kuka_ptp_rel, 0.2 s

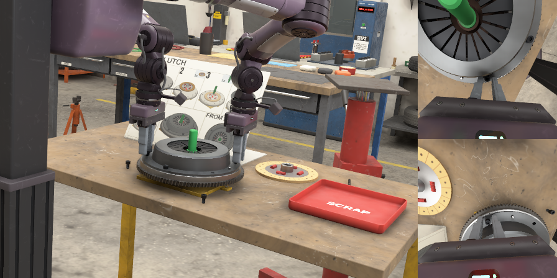R joints 77 42 -103 91 -68 -10 38, 472 -203 874, 0 0 -100, -98 -18 0, 20. L joints 90 8 -123 103 -57 -8 -76, 350 8 873, 0 0 -100, -98 -18 0, 20. Torso joints 824. Base. Camera -870 -909 1296, 83 50 -24, 53 -84 9

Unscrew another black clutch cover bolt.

R: PTP_REL {A1 -2.19, A2 0.71, A3 2.86, A4 0.27, A5 -1.22, A6 -1.58, A7 15.29}
R: GRIP(0.0)
L: PTP_REL {A1 2.03, A2 -1.31, A3 -2.28, A4 0.22, A5 2.35, A6 1.37, A7 -14.90}
L: GRIP(0.0)
